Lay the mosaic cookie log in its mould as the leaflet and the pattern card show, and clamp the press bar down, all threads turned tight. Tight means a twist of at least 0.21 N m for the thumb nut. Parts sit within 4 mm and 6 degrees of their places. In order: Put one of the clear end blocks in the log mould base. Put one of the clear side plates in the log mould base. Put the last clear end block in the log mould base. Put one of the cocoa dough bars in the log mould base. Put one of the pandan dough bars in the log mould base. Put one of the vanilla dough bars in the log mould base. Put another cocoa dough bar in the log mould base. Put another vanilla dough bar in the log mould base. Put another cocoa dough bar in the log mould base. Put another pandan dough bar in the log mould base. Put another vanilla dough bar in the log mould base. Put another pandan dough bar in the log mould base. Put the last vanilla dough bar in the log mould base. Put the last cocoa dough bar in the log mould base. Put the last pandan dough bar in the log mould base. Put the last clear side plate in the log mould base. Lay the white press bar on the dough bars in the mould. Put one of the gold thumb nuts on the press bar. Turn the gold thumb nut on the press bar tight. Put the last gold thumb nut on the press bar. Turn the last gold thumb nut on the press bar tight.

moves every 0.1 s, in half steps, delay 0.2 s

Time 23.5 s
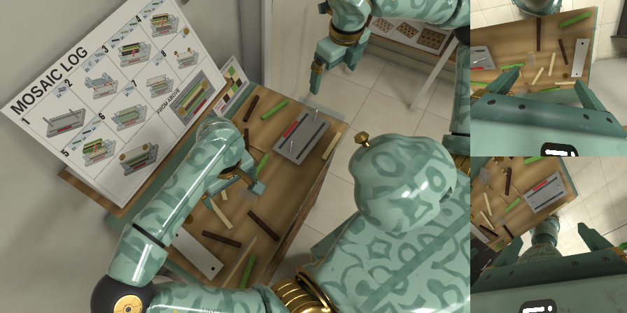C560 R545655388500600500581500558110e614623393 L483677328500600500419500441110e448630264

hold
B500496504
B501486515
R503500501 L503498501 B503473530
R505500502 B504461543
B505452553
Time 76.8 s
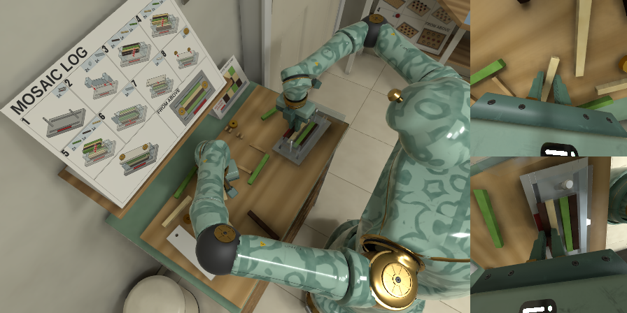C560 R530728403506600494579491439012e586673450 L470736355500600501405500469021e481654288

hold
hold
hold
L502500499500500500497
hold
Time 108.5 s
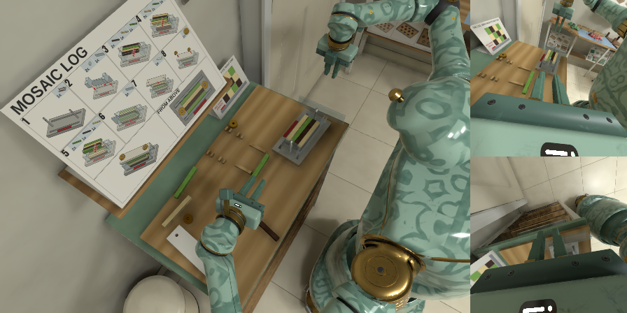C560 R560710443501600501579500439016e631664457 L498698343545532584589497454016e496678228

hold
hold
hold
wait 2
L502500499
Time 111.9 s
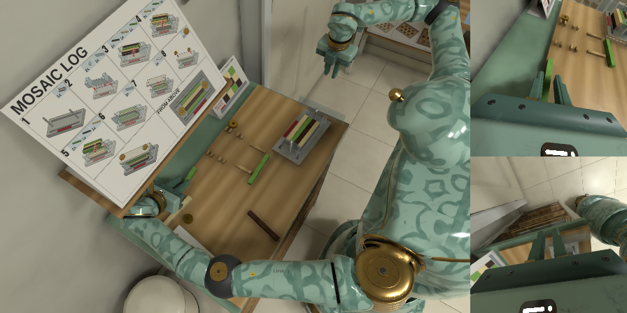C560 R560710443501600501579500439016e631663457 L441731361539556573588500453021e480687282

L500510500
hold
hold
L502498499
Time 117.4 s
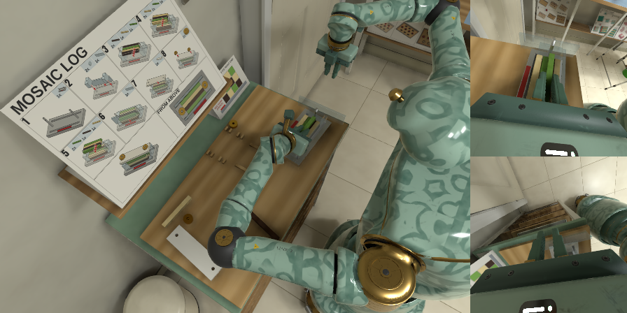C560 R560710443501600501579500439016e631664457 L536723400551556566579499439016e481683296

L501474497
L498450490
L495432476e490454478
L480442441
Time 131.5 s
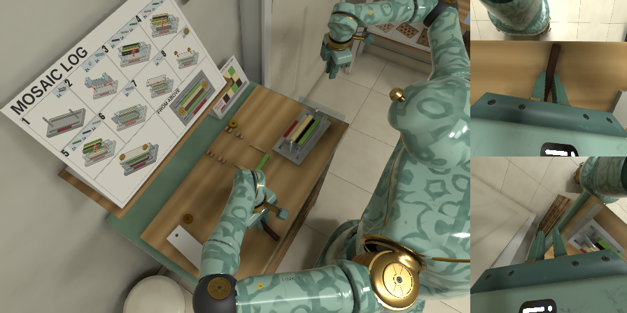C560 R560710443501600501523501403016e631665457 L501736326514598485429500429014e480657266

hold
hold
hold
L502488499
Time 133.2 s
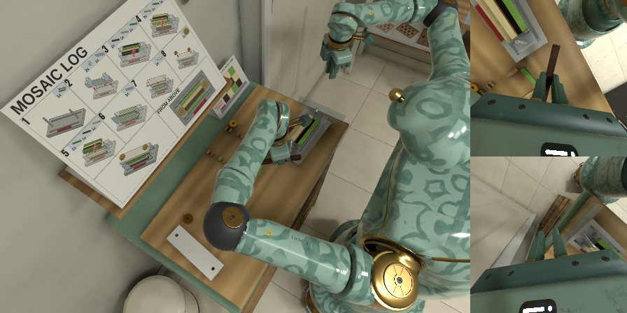C560 R560710443501600501523501403016e630665457 L517711373513599504530500405012e486649304

L539492616506436493500
L535508606505448496500
L527534578503466497500
L517552545504482499500
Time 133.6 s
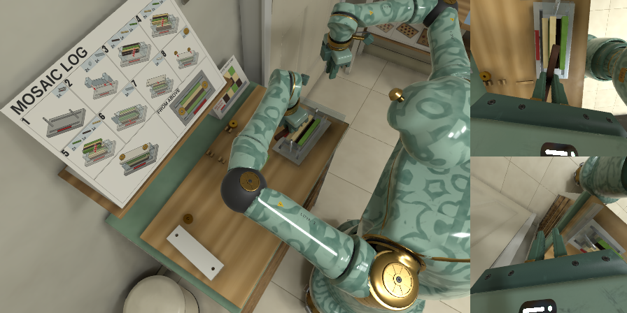C560 R560710443501600501523501403016e630665457 L525708394514598512568500427012e493650318

L507552519
L500542506
L500524500
hold
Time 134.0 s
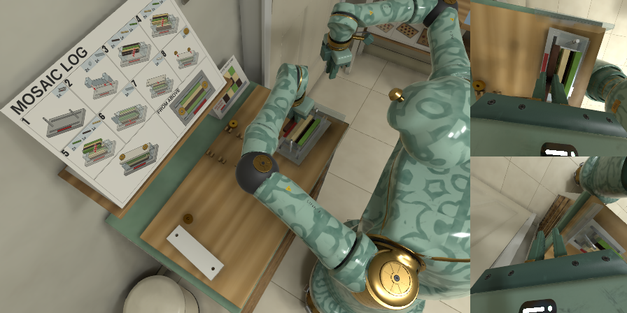C560 R560710443501600501523501403016e630665457 L529717405513598515580499440012e499656328

hold
hold
hold
hold
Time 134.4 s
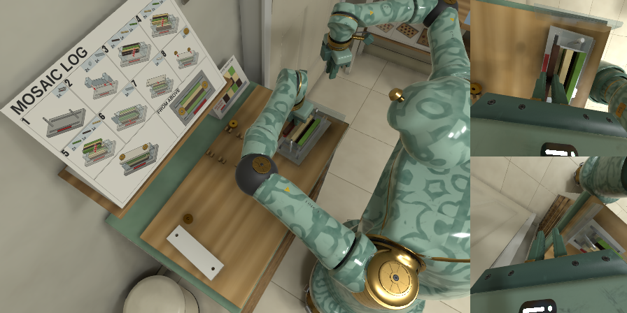C560 R560710443501600501523501403016e630665457 L529720406513598516580500439012e498658328

L502498499
L504502499502500499500
L504514499
L504526499
L512520491
L520508486
L515500488
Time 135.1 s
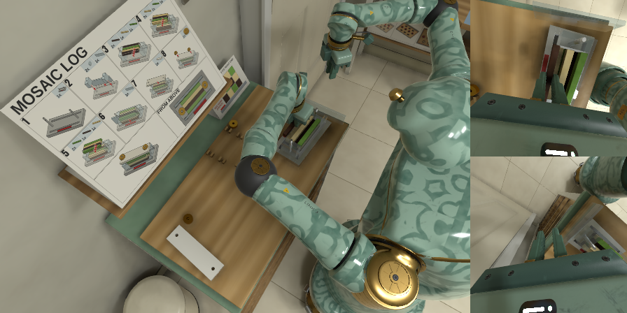C560 R560710443501600501523501403016e630665457 L529723406513598517580500439012e498660328

L507502495
hold
hold
hold
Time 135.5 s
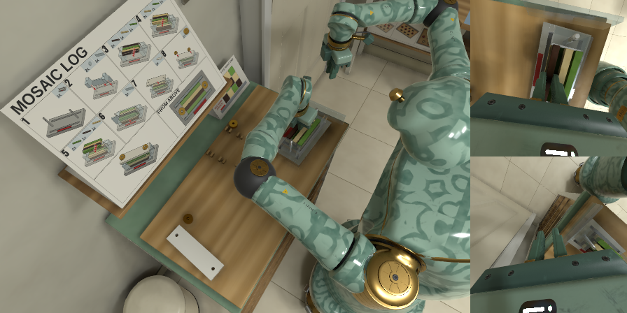C560 R560710443501600501523501403016e630665457 L532724404513598517580500439012e497660328

R502498499500500500505 L501498497501500502504
hold
hold
L500492500
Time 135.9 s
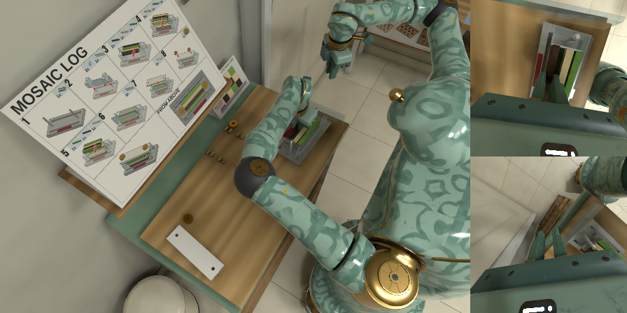C560 R560710443501600501523501403021e631665457 L532724404513598517580500439016e497660328

L500482500
L499460496500498500500
L494438489499496498500
R495492491 L475436467497488499500
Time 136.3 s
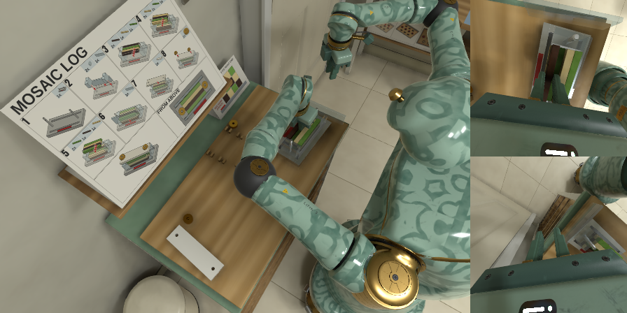C560 R560710443501600501523500403021e631665457 L532723404512598517580501439016e497659327

R484480480500496500500 L448452434495478498500
R466478461500490500500 L429474411492468496500
R449484438500484500500 L423490402490462497500
R437494421500480500500 L423500401489460498500
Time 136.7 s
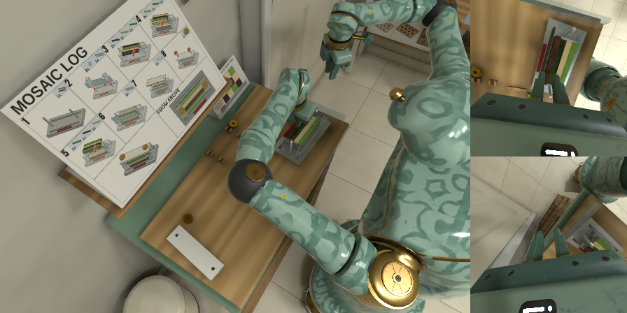C560 R558707441501600501525500403021e626664458 L524710394512598517586498449016e490651314

R429504411500476500500 L423506401489456498500
R426510408498472501500 L425510402489454498500
R423514407498468501500 L426514404489452498500
R425518406498466501500 L424516404489450500500
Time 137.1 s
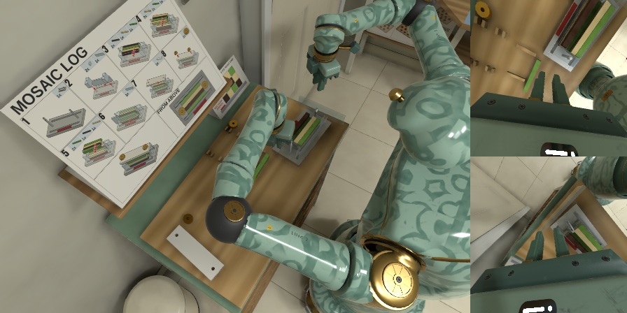C560 R546707426501600501538501408021e610662457 L510710377509599514596495474016e484650299

R426520408499466503500 L424518404489448500500
R426522408499466503500 L425518402489448500500
R426524408499466503500 L425520402489448500500
R426526408499468503500 L425522406490450502500
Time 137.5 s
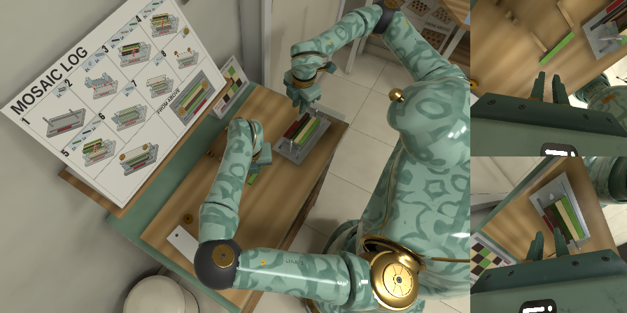C560 R530710407501600501559500419021e587663450 L493713357506599510599493510016e481652279

R426528410499470503500 L425524406491452503500
R429530413499472503500 L424524404491454503500
R433532418499476503500 L424526404492456503500
R445534431499482503500 L426526408492460503500
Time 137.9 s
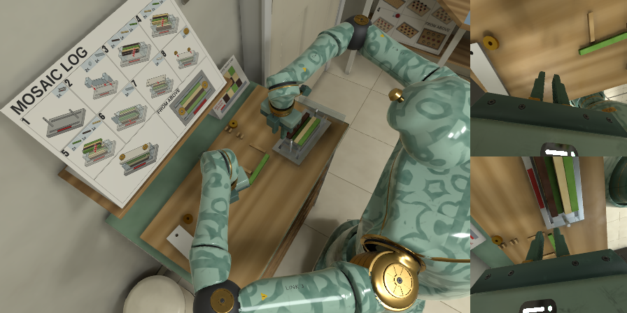C560 R514716388501600500576500435021e567664437 L477718337503600505589495546016e481655262

R456534446499486503500 L431528412494466502500
R470532466 L440526424495472504500e514512458
R483530483 L450526435497480503500e512506470
R494522496 L464522456497488503500e506510483
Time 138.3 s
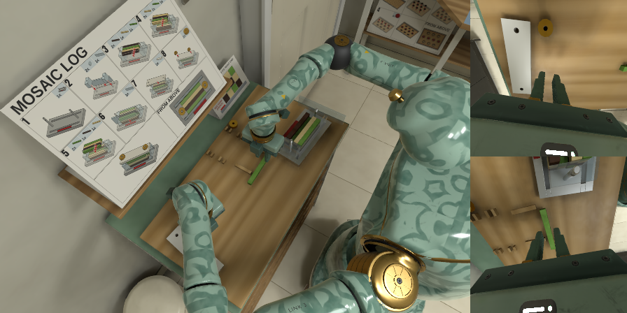C560 R502723373501600500585499447021e555668423 L461723318501600502572498569016e485659249

R500510500 L479522472e503512490
L490516485e500510496
L496506495500500500500e500500500
hold
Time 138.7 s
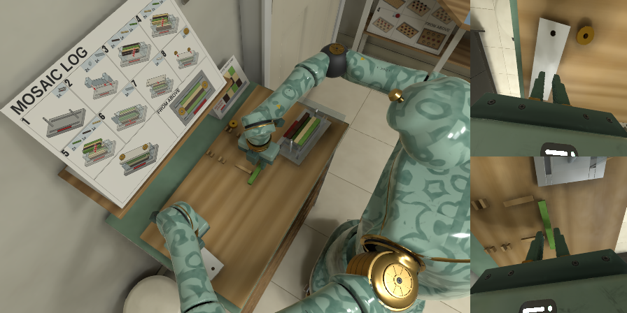C560 R500728370500600500585500448021e553671420 L453728308499600500565500576016e486661244

hold
R502502499 L502500499
R499512498
R499524498502500499500
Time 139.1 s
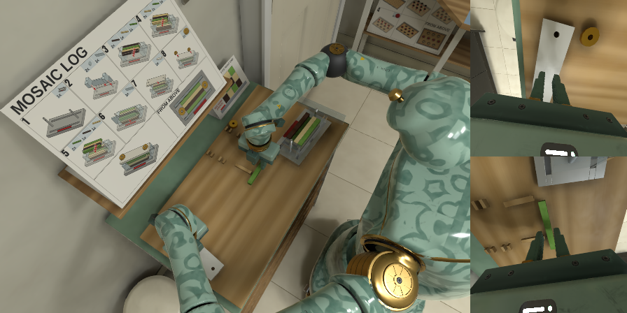C560 R500728370500600500585500448021e553671420 L452729307499600500565500576016e486661244

R502530499
R502528499
R500518500
hold
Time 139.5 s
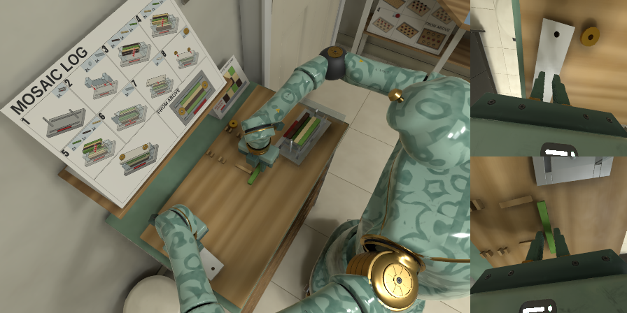C560 R500732370500600500585500447021e553673420 L452729307499600500565500576016e486661244

hold
R502498499
R502498499500500500497
R502498499500500500496
hold
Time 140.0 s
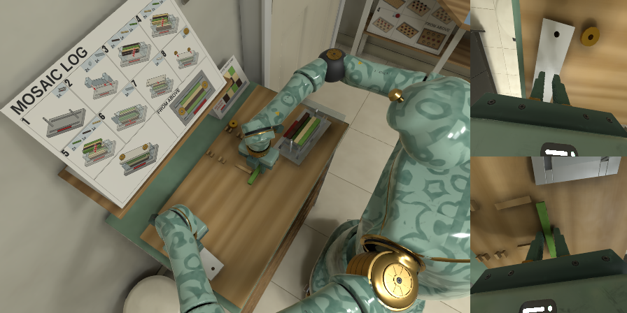C560 R500735370500600500585500448021e553675419 L452729307499600500565500576016e486661244

R500498500500500500497
hold
R502500499500500500497
R502500499
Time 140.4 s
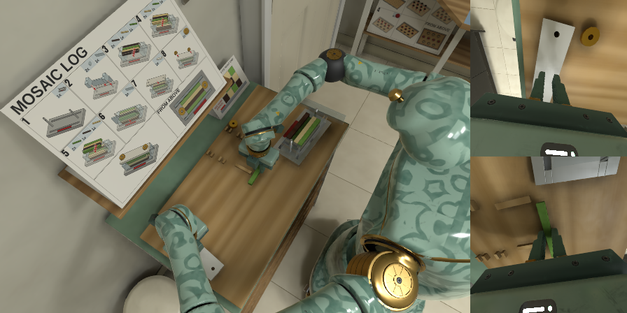C560 R500734370500600500585500448014e553675419 L452729307499600500565500576016e486661244

hold
hold
R500488500
R503474501
R504446505e505476507
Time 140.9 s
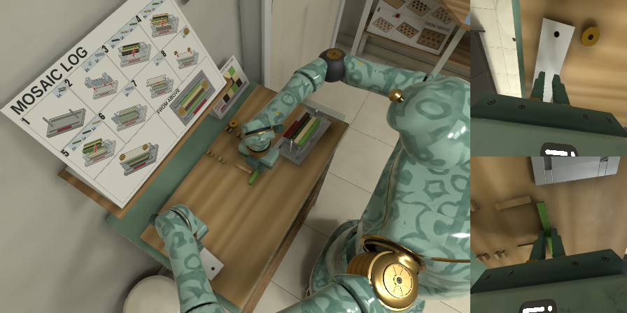C560 R500734370500600500585500448012e553675419 L452729307499600500565500576016e486661244

R511422513500502500500
R534420539497504497500
R555432567496506495500
R571452587495508493500
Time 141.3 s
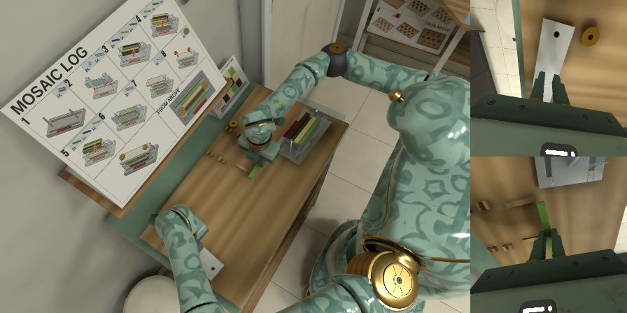C560 R501724371500600500585500447012e554669421 L452729307499600500565500576016e486661244

R576468591495508493500
R576484589495508493500
R570494585497506492500
R561506573497504492500
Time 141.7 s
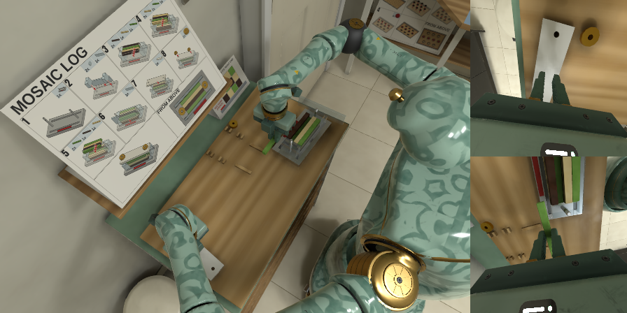C560 R516713390503600496582495443012e572663441 L452729307499600500565500576016e486661244

R549516557498504494500
R530524536
R514526516
R507516506
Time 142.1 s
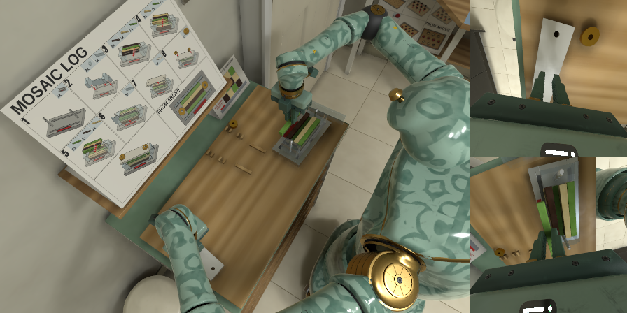C560 R526714403507600494580491440012e582664448 L452729307499600500565500576016e486661244

R503506501
hold
hold
R500500500500502500500
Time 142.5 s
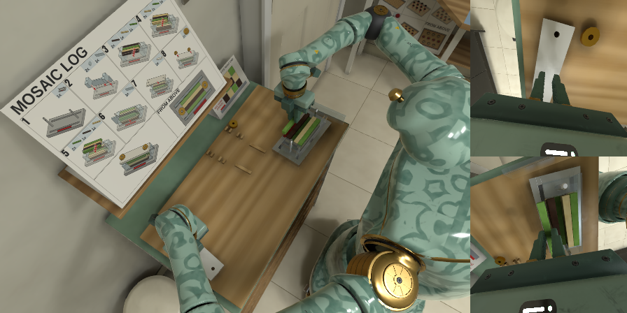C560 R528718405507600494579491440012e585665449 L452729307499600500565500576016e486661244

R500504500502502499500
R500512500502502499500
R503520497
R510516492
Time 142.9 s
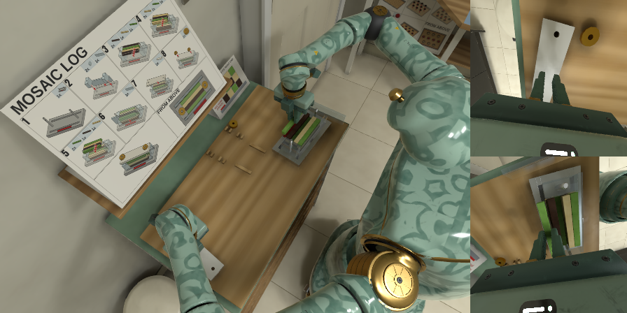C560 R528719405508600495579491439012e584666449 L452729307499600500565500576016e486661244

R519506487
R519498487
R515498490e506510504
hold
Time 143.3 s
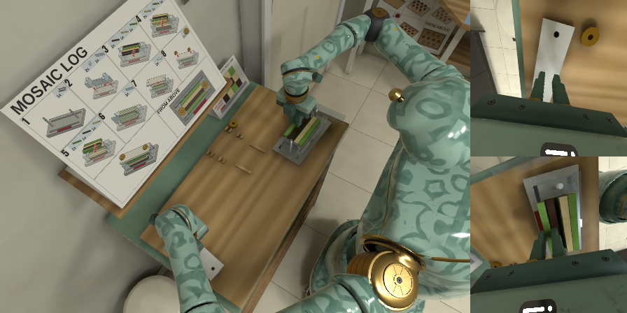C560 R530721403508600495579491439012e585667450 L452729307499600500565500576016e486661244

R503500497
hold
hold
hold
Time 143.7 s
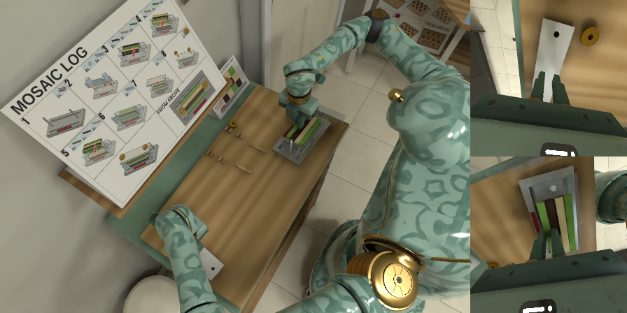C560 R532721402508600495579491439012e585669450 L452729307499600500565500576016e486661244

R502498499500500500504
hold
R500492500
R501484502500502500500
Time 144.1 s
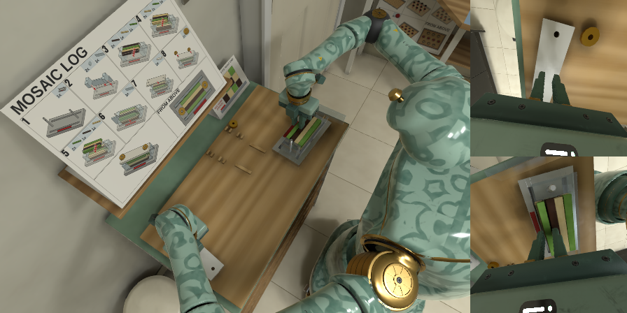C560 R532721402508600495579491439016e585669450 L452729307499600500565500576016e486661244

R507470508502518499500
R520454520504546500500
R534454534507570502500
R544466544509586501500
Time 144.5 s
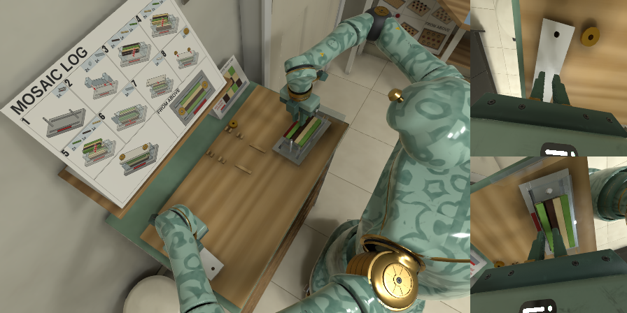C560 R533715404507600495568492427016e588666451 L452729307499600500565500576016e486661244

R550482548508592499500
R550490548507594502500
R548498548507592502500
R547506547507588502500
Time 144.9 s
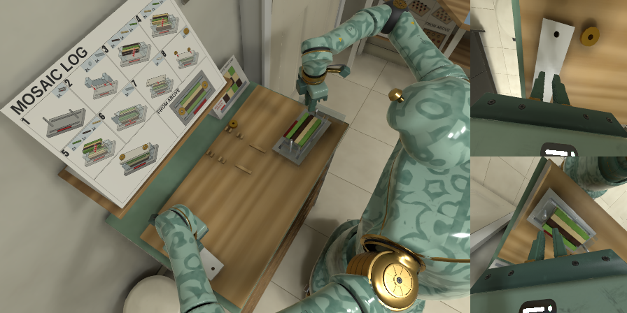C560 R542711413504600497518497402016e597666455 L452729307499600500565500576016e486661244

R541518540504574500500
R533528531504560500500
R520534520503542501500
R510534509503522501500
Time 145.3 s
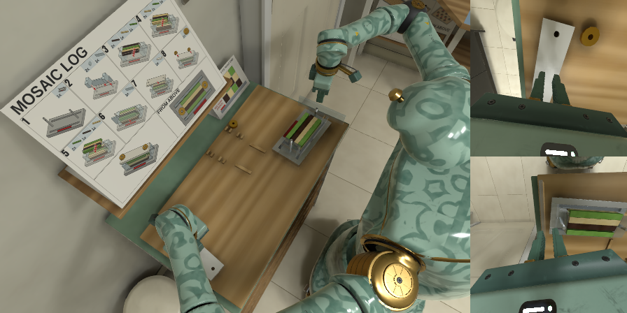C560 R551713422501600500459500409016e611669458 L452729307499600500565500576016e486661244

R503524501
R502510499500502500500
hold
hold
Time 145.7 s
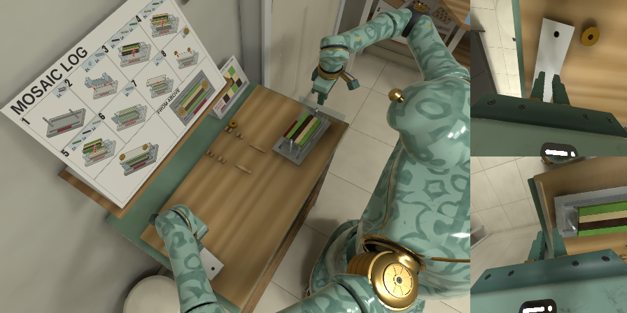C560 R553719424501600501446501416016e616673458 L452729307499600500565500576016e486661244

hold
R502500499500500500504 L502500499500500500540
L502498499500500500540
L500498500500500500540
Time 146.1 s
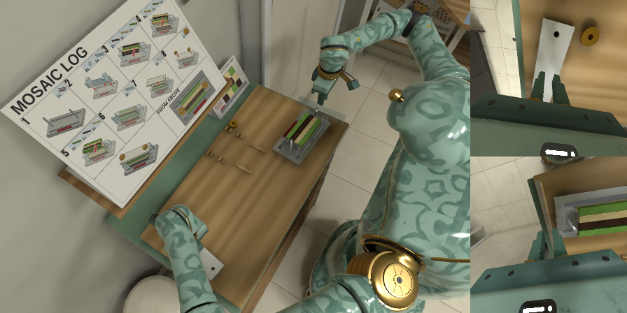C560 R553719424501600501445501416018e616673458 L452729307499600500565500576016e486661244

R499498498 L500498500500500500512
hold
hold
R502506499 L499506498
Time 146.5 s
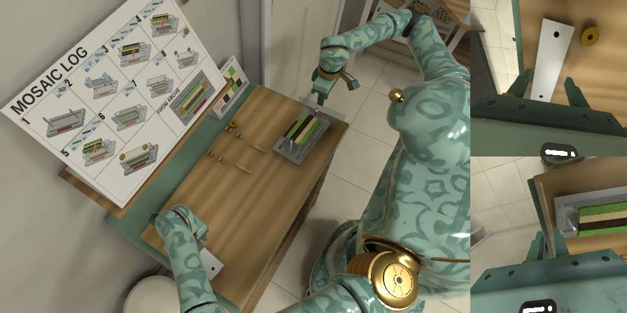C560 R553719424501600500445501416020e616673458 L452729307499600500565500576066e486661244

R501518497 L496516495499498503500
R499526498 L496522495
R500528500 L499524496
R502522499 L499522498
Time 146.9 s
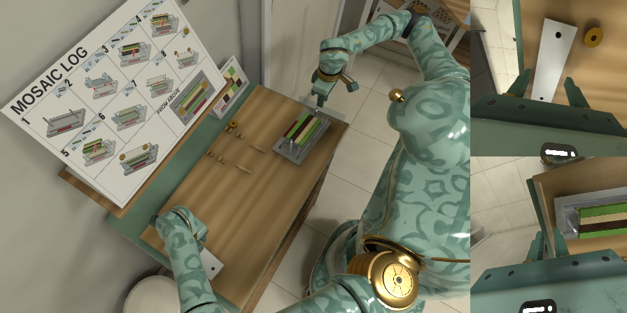C560 R553722424501600500445501416020e616674458 L452732307499600499564501577066e486662244

L502518499
L500510500
hold
hold
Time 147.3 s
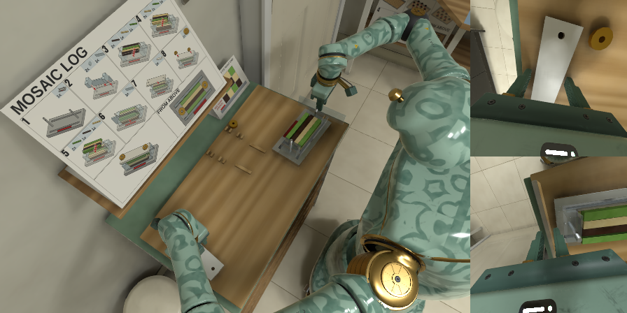C560 R553726424501600500445501416020e616676458 L451736306498600499564502577066e486664244

hold
R500500500501500502480
hold
R502498499
hold
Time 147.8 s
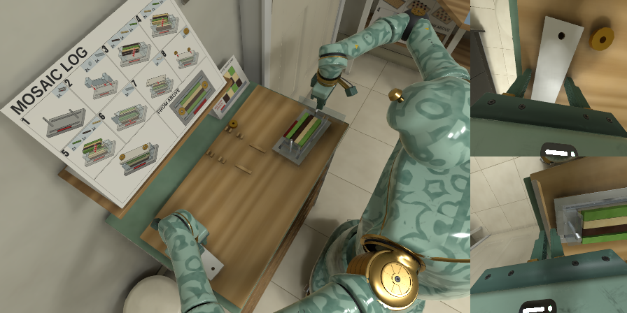C560 R553726424500600501445501416007e616676458 L451736306498600499564502577066e486664244

R500494500
R500484500
R500462500
R502436499
R497414497497488499500
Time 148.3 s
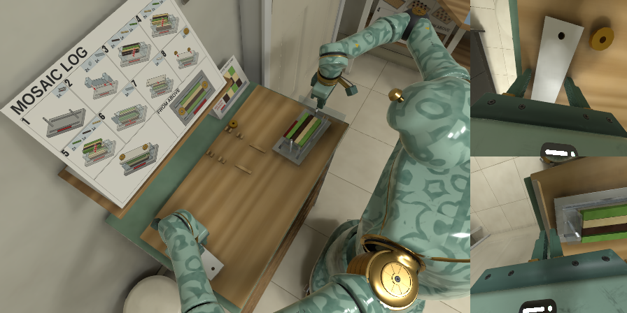C560 R553724424500600501445501416007e616676458 L451736306498600499564502577066e486664244

R488404492497464497500
R476408481497440497500
R462424471497424497500
R453442464495414498500 L502500499
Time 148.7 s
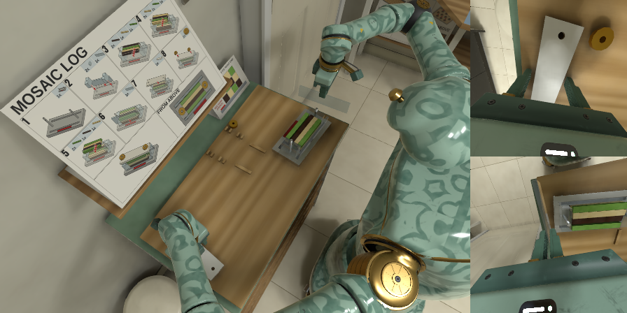C560 R552708423501600499455500410007e614668458 L451736306498600499564502577066e486664244

R448454462495410498500
R444464459493408498500
R439474456492408501500
R439496456492412501500
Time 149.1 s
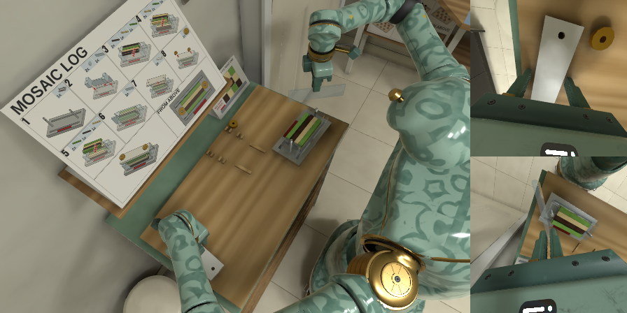C560 R542694416504600497515497401007e601657454 L451736306498600499564502577066e486664244

R444530457492420501500
R460564468492442503500
R482590485496472501500
R499592496
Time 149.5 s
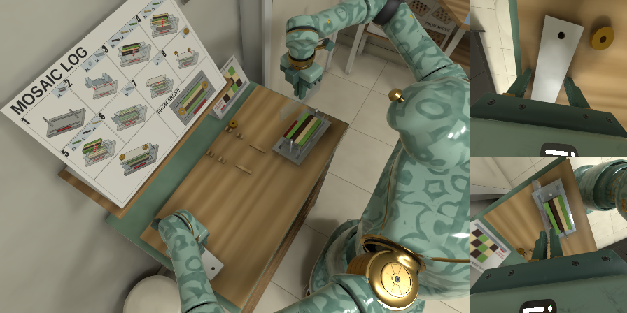C560 R530694407507600495571491430007e586652448 L451736306498600499564502577066e486664244

R504582499
R506564498
R504544499
R504526499500498500500
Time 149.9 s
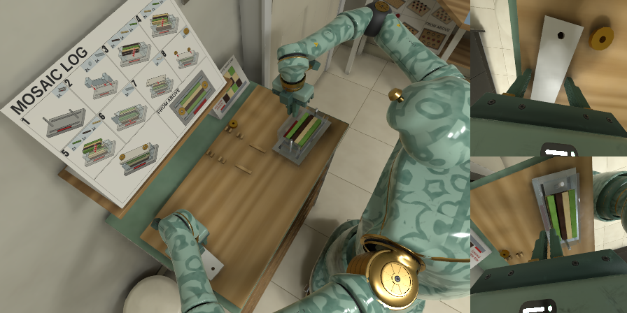C560 R527714405508600494579491440007e583664449 L451736306498600499564502577066e486664244

hold
R502502499500500500500
hold
hold
